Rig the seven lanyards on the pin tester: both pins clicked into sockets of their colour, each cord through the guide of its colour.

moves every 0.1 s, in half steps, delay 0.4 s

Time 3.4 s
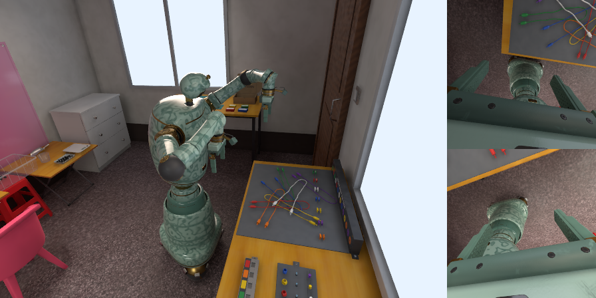C528 R482651494500600501470501405110e444616436 L550628573501600500469500405110e527587641

hold
R498500498 L500504500500508500460
R495500491500502500500 L504518501500532500460
R494498483500504500500 L508532499500554500460
R493498479500506500500 L508540497500568500460
R491500477500506500500 L510544497500578500477
R487500474500506500500 L510548499500586500500
R488498470500506500500 L512552500500592500500
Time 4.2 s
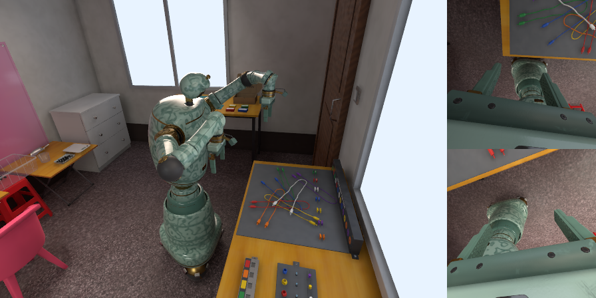C528 R482651493500600501469501405110e443616436 L550630573501600500454500411056e528589641

R486498468500508500500 L512556498500596500500e523580493
R484498466498508500500 L514560498500602500500
R482500465498508500500 L514562498500606500500
R482500465500510500500 L514562498500608500500
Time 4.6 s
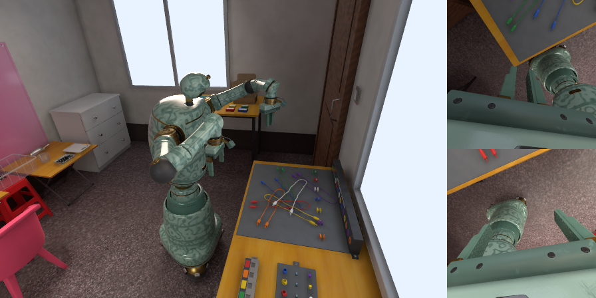C528 R480651488500600501464501407110e437617434 L553640573500600500412500452019e533601641

R481500463500510500500 L515562496500610500500e505572491
R479498461500510500500 L515564496500612500500e501562492
R477498461500510502500 L514564498500612500500e499560494
R475498460498508502500 L514564498500612500500e495566491
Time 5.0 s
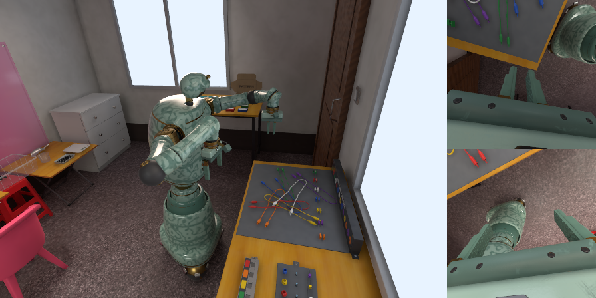C528 R477651480500600501459501409110e427618433 L556654572500600500404500528019e538618640

R475500462498508500500 L514564498498612500500e493564491
R475500462500510500500 L516560498498610500500e489562488
R473500464500510500500 L514558498500606500500e487558488
R476500467500508500500 L512554498500596498500e487552488
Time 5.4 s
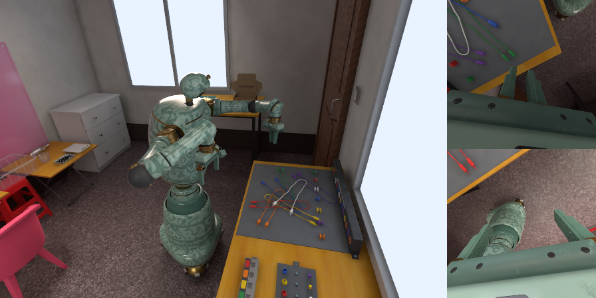C528 R472651472500600501452501412110e417620433 L560668571500600500455499589019e538633638

R483500478500506500500 L508540497500570498500e491534493
R488500486e479496505 L506526499500546500500e494518497
R489498488500502500500e479488509 L504518501498536500500
R487500488500504502500e477482509 L504518501498536500500e494512499
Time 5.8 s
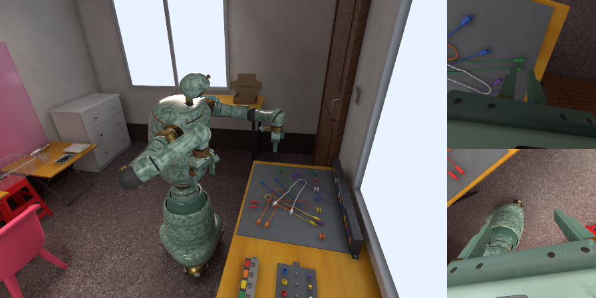C528 R467651463501600501446502416110e407622434 L563681571499600501533500594019e536646635

R488500486498504500500e475482509 L504520499500538500500e493526491
R484500482500504500500e468482514 L506532499500552500500e491532489
R479498475500506500500e461476519 L510540497500568500500e487534488
R477498477500506500500e459470521 L510538499500570500500
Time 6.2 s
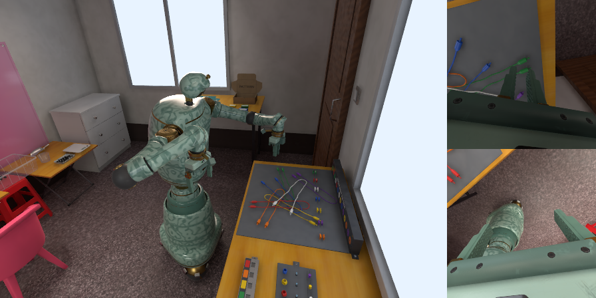C528 R464651460501600502444502417110e401622436 L565687570500600500565500576019e534652634

R477500479500506500500e461468523 L506534499500566500500
R481500479500506500500e467470522 L506530499498554500500
R484500484500506500500e475474519 L506524499498544500500
R489500490e484484512 L504514501500526498500
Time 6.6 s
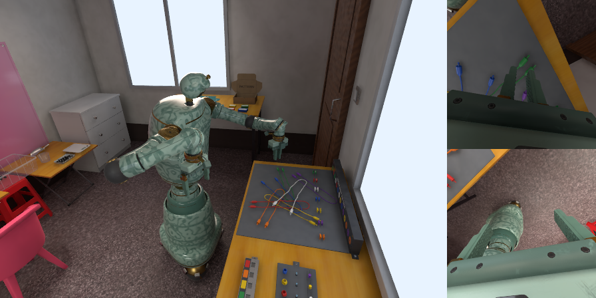C528 R461651455500600501441501419110e394618438 L566694570500600500590500543019e532658632

Re495492505
hold
hold
hold
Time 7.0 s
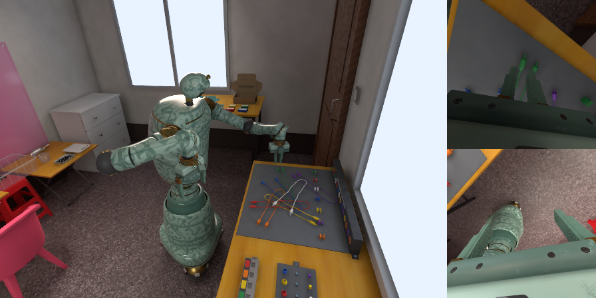C528 R457651452500600501437501422110e387611443 L568700570500600500600500507019e529665629

hold
R498498502
L498496500
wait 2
L500500502
hold
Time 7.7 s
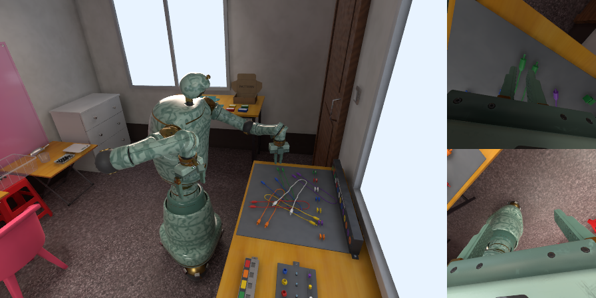C528 R457651451500600501437501422110e386610444 L568701570500600500600500506019e529665628

L502516498
L505542493500500502500
L505554493
L503542496
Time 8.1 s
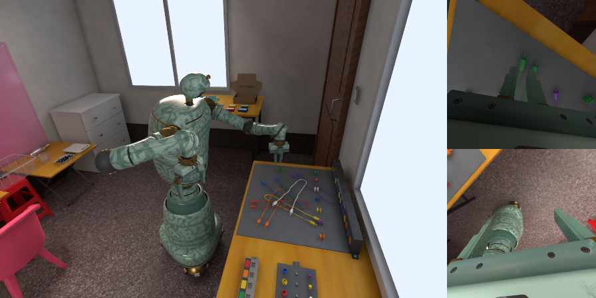C528 R457651451500600501437501422110e386610444 L568700570500600500600500506019e529665628

L500526500
L498518500
L498514500
hold
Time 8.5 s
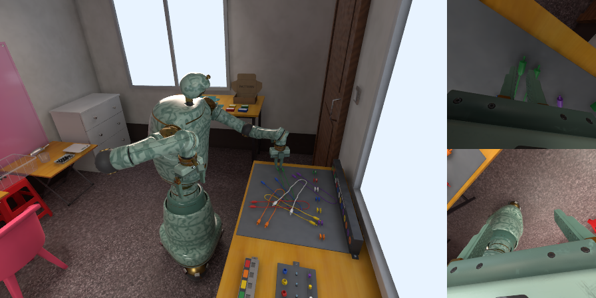C528 R457651451500600501437501422110e386610444 L569709569499600500600501506019e527669626

L500500500
hold
L500498500500500500481
hold
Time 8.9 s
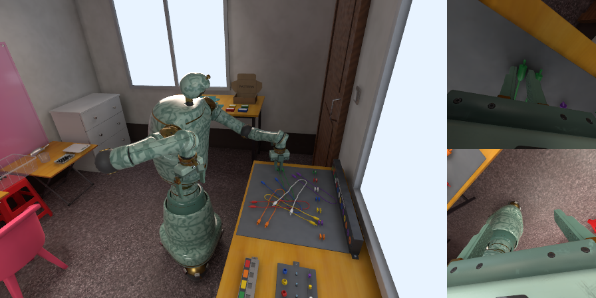C528 R457651451500600501437501422110e386610444 L569713569499600500600501506019e525671625

hold
hold
hold
hold
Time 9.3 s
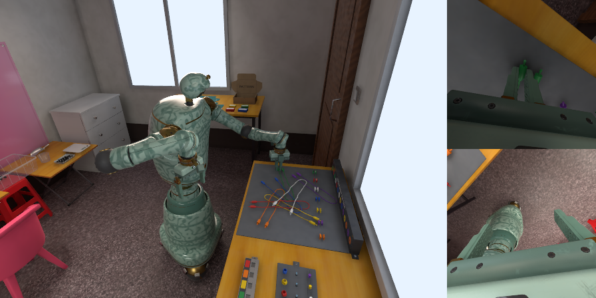C528 R457651451500600501437501422110e386610444 L569713568499600500600501506012e525671625

L498466498500484500500
L497432494500468500500
L497410492500458500500
L495404489500454500500
L496402485498448500500
L496406481498442498500
L495412477494434497500
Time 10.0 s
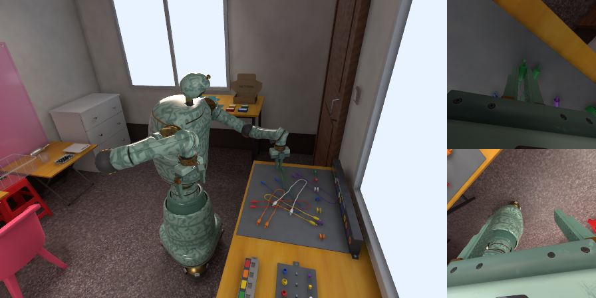C528 R457651451500600501437501422110e386610444 L569706568500600500599500517012e527668625

L496414471491428495500
L496416467487422492500
L497416463483416490500
L499416460479412491500e507444491
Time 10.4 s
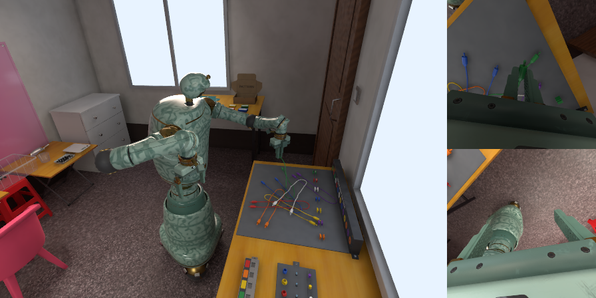C528 R457651451500600501437501422110e386610444 L568685565501600499585500553012e535652627

L502416456473410490500
L504416454469408492500
L504414454465406493500
L506412452458408496500
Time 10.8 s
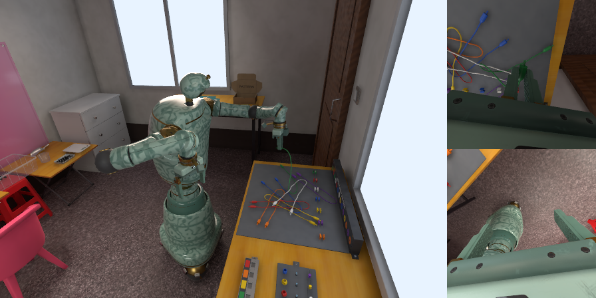C528 R457651451500600501437501422110e386610444 L567667558509599493542503591012e539637626

L508410455454410498500
L510408459451412502500
L511404463447416505500
L510400467445420507500e492456487
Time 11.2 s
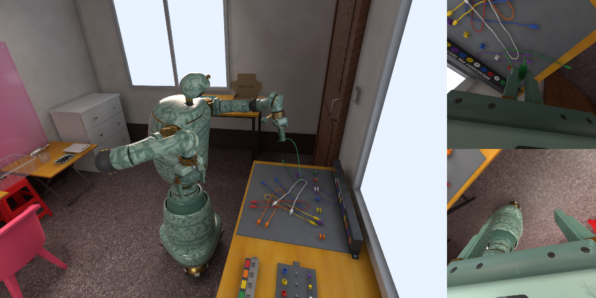C528 R457651451500600501437501422110e386610444 L568649548524595482476524594012e539624624

L510394469442422508500
L510388473436424510500
L509376475428424513500
L511370479421426516500
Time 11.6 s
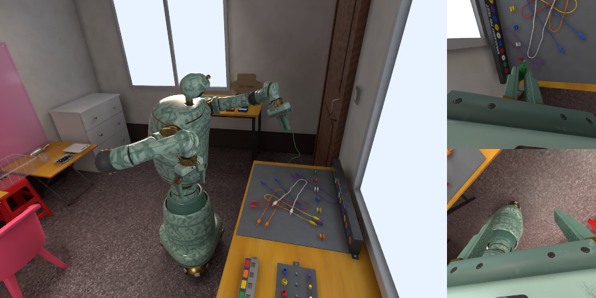C528 R457651451500600501437501422110e386610444 L570629539539587469427550547012e538612621

L511368479417430517500
L509370481411436518500
L508370485406442522500
L506376489408452522500
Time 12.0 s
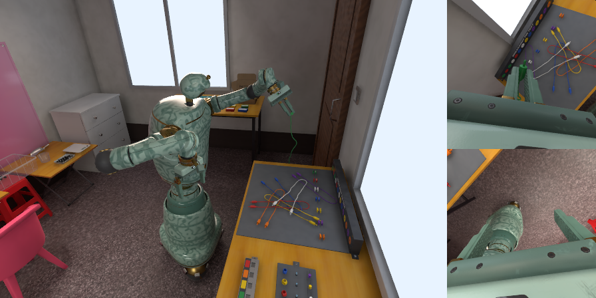C528 R457651451500600501437501422110e386611444 L572605532554573458416548475012e535601618

L506384489410460522500
L504396488416468521500
L503410490425476518500
L503426494437484516500
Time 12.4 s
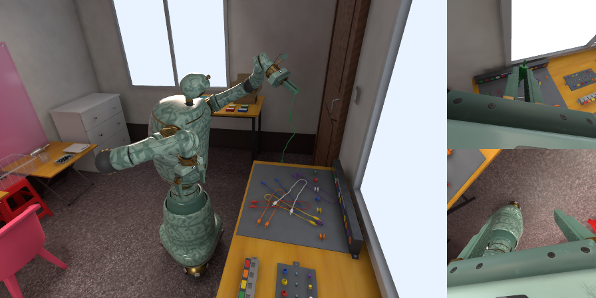C528 R457651451500600501437501422110e386611444 L574577528569550447439500421012e531592616

L503442494450488513500
L501468496471494506500
L498490498490498501500
L500500502
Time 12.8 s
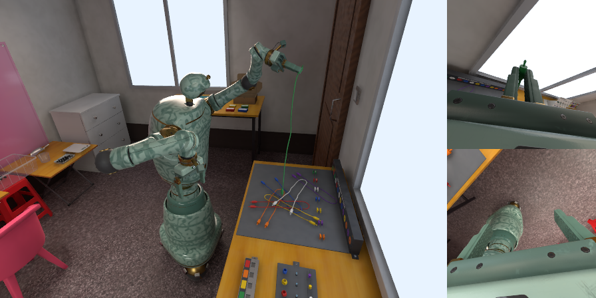C528 R457651451500600501437501422110e386611444 L575554526576527441464443426012e527587613

hold
hold
hold
hold
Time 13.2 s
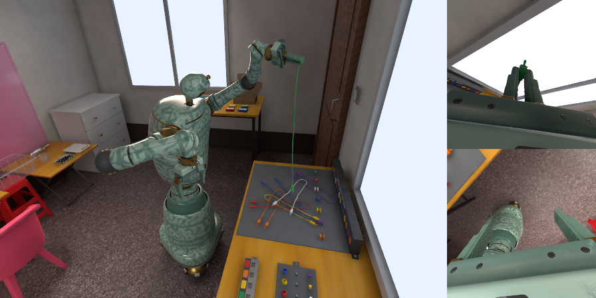C528 R457651451500600501437501422110e386611444 L576546525578517440471425441012e527586611

B501500499
B503502494
B507504488
B511506482
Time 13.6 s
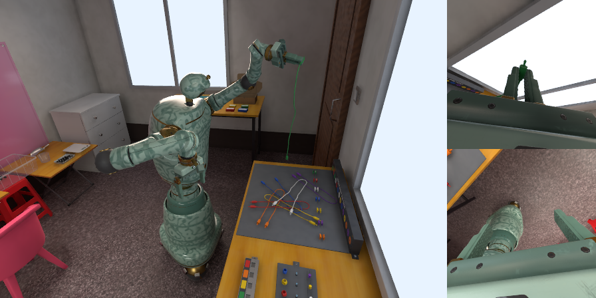C528 R457651451500600501437501422110e386611444 L576546525578517440471425441012e527586611

B515507476
B518508470
B521510465
B523511462
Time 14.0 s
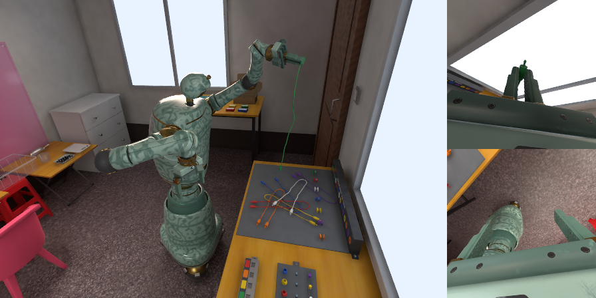C528 R456651451500600501436501423110e386611445 L576546523577517439470425441012e529586610

B525512459
B526513457
B527513455
B528513454
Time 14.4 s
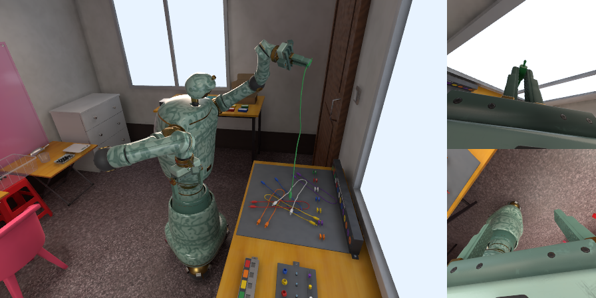C528 R454651449501600501430501429110e383611449 L579546510571517432465425444012e540586601

B528513455
B526512457
B525511459
B523511462
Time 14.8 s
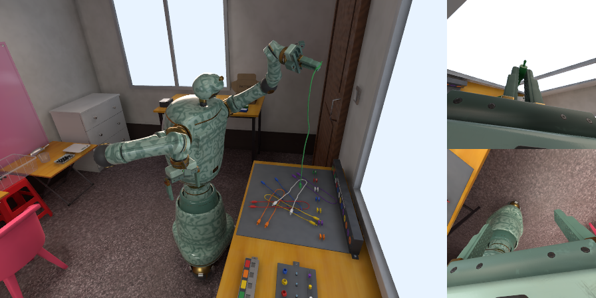C528 R450651447501600501421501438110e379611456 L582546492562517424458425449012e554586587

B521510466
B518508471
B514507476
B510506482
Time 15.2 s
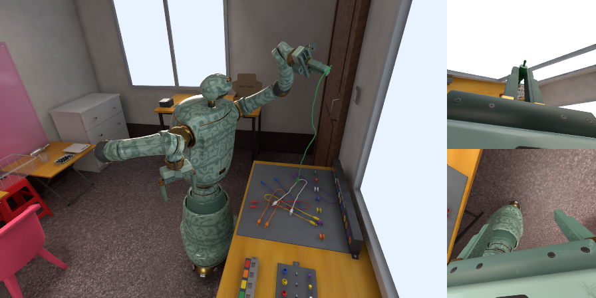C528 R445651446501600501414501449110e376611464 L582546472552517416452425455012e567586570

B507504488
hold
hold
hold
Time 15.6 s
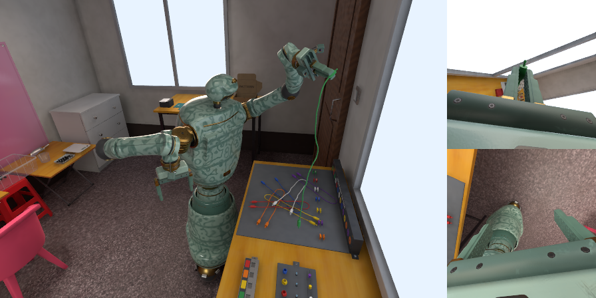C528 R442651445501600501410501457110e375611469 L581547458544518412448425459012e575586558

hold
hold
hold
hold
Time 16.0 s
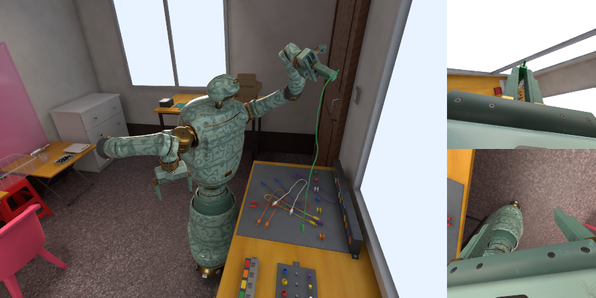C528 R441651445501600501409501459110e375611470 L580547455542518411447425460012e577586555

hold
hold
hold
L503506521502498498500
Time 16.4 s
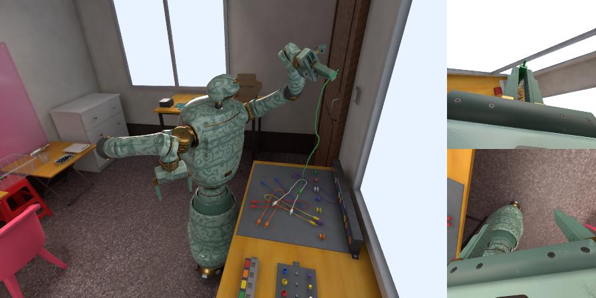C528 R441651445501600501409501459110e375611470 L580546456542517411447425460012e576586555

L506512543506494497500
L512518560509492495500
L513522568511490493500
L514528577515488492500
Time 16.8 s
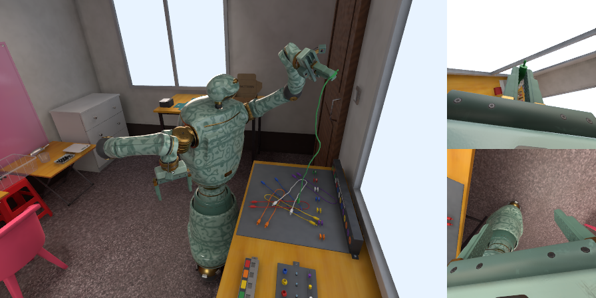C528 R441651445501600501409501459110e375611470 L580546456542517411447425460012e576586555

L513530586517488492500
L512532594517486490500
L513536601519484490500
L513538601519484490500
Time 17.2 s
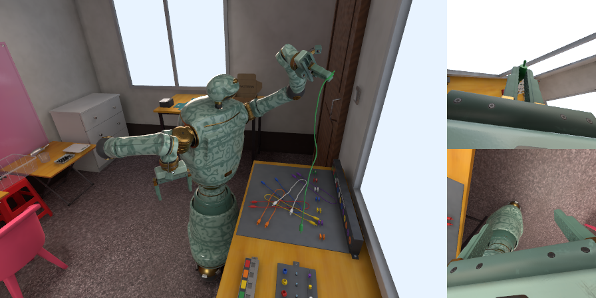C528 R441651445501600501409501459110e375611470 L582550467547520414447429454012e583587562

L513538601519486490500
L513538599519486490500
L512534594519486490500
L511532586517486492500
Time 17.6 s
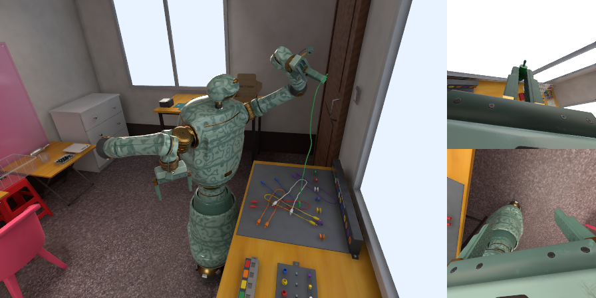C528 R441651445501600501409501459110e375611470 L585557487557526422447440440012e589587576

L510528578515488494500
L507524566513490494500
L507520555511490495500
L505516539508492497500
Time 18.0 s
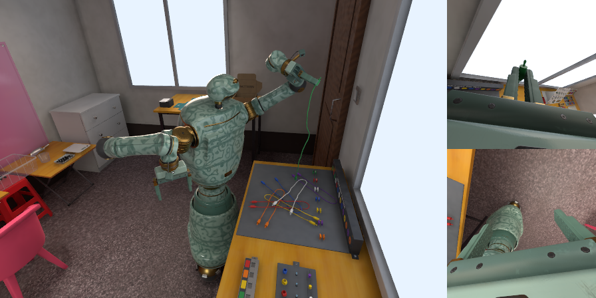C528 R441651445501600501409501459110e375611470 L587565507567531432449452428012e592586592

L503514523506496499500
L502512512506498503500
L503512508505498505500
L501512506505500507500
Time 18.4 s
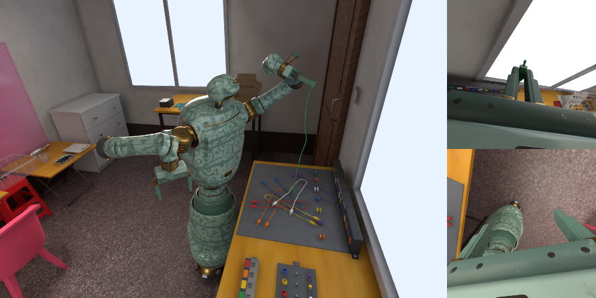C528 R441651445501600501409501459110e375611470 L589571522574533441453462420012e591586603

L501512506505502509500
L501514506507502511500
L503520508507500511500
L504528517508500513500
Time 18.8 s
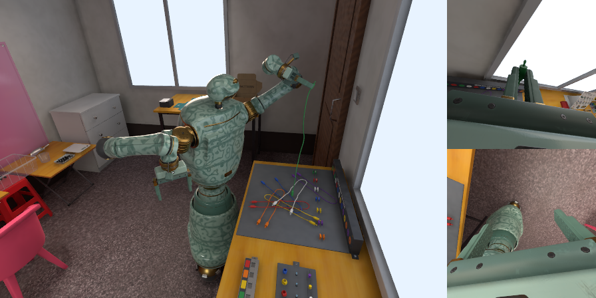C528 R441651445501600501409501459110e375611470 L590574525575536444455465418012e591586606

L504538529510502517500
L507558551513504526500
L508580576516506534500
L509602596518506543500
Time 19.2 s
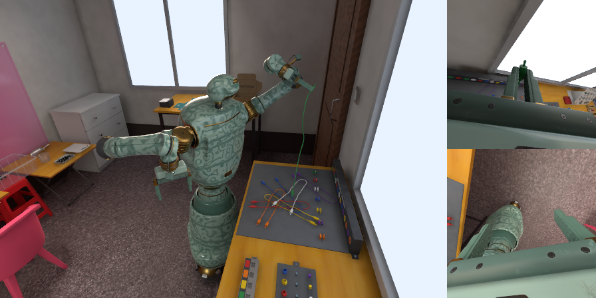C528 R441651445501600501409501459110e375611470 L590578527571544445457465417012e591587608

L510618608520506547500
L507632610522508549500
L507638602522508547500
L505638585521506541500
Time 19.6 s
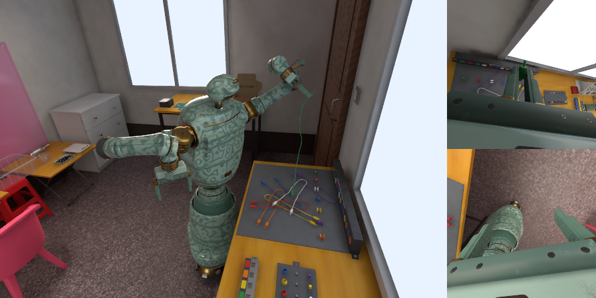C528 R441651445501600501409501459110e375611470 L592590537560561448461465415012e593594619

L504636563520504535500
L508630533519502525500
L521628509520500515500
L544632490523500509500
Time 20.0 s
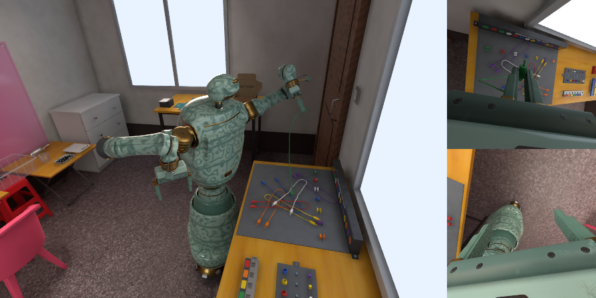C528 R441651445501600501409501459110e375611470 L594618560532584456468466412012e588614642

L567640481526500505500
L588640475528498502500
L598638473528498500500
L596626473524500499500e551504420
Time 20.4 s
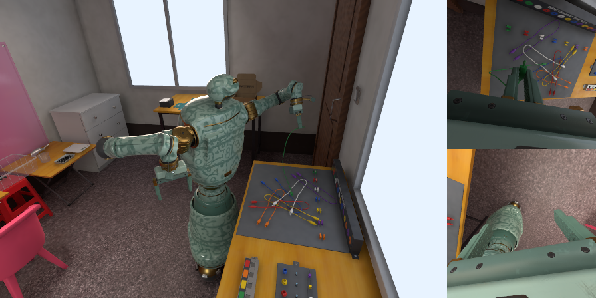C528 R441651445501600501409501459110e375611470 L597647568514594468473472408012e581625652

L588614475518500498500e543508421
L575594480512500500500
L559578482506500503500
L546560486501500504500
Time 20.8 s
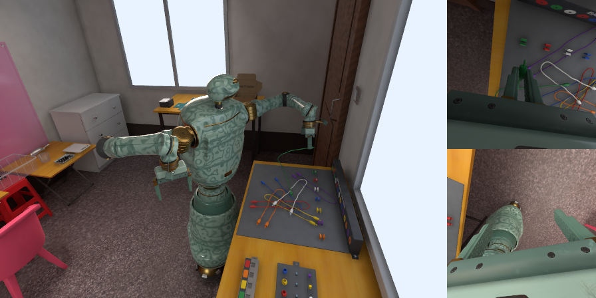C528 R441651445501600501409501459110e375611470 L614677563509599488474491404012e590625640

L534544488
L519522492500498500500
L507504495500500500500
hold
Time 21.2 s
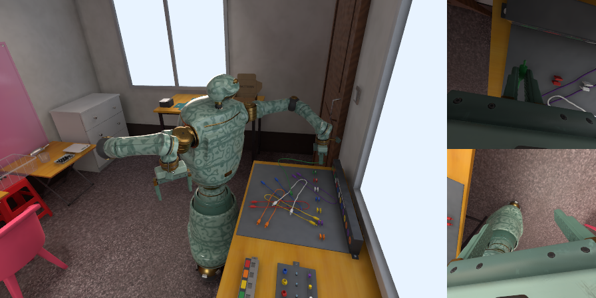C528 R441651445501600501409501459110e375611470 L630699559506600499474500403012e598628625

hold
hold
hold
hold
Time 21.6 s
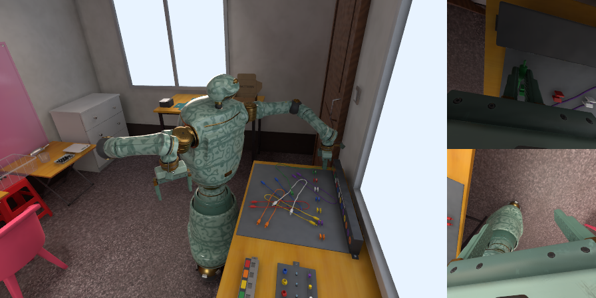C528 R441651445501600501409501459110e375611470 L634705558505600499474500403012e599630621

hold
L500500500
hold
hold
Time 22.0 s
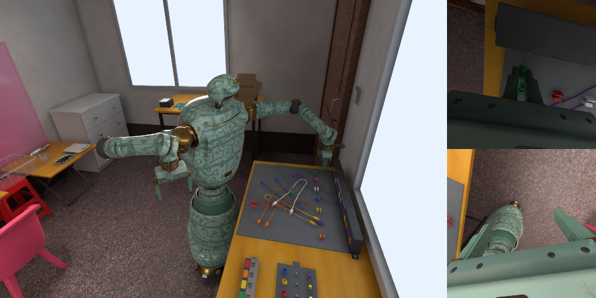C528 R441651445501600501409501459110e375611470 L634705557505600499474500403012e599630621

L510498501500498502500
L518498502500496502500
L518498500
L516498498
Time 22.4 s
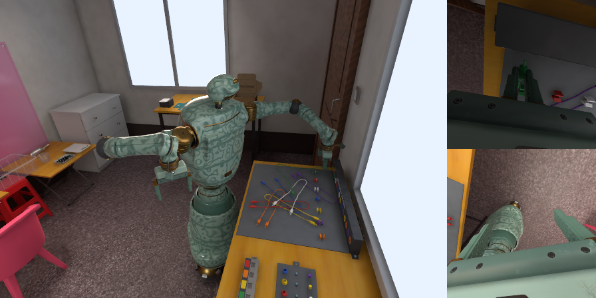C528 R441651445501600501409501459110e375611470 L634705557505600499474500403012e599630621

L514498498
L512498498
L517498496
L519500494500500498500
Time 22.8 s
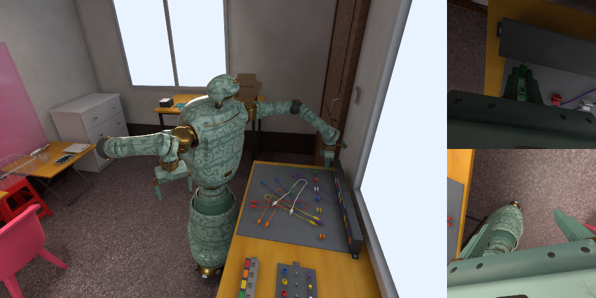C528 R441651445501600501409501459110e375611470 L637705558503600499476500403012e600631619

L525498493499500494500
L525496493497500492500
L523496493
hold
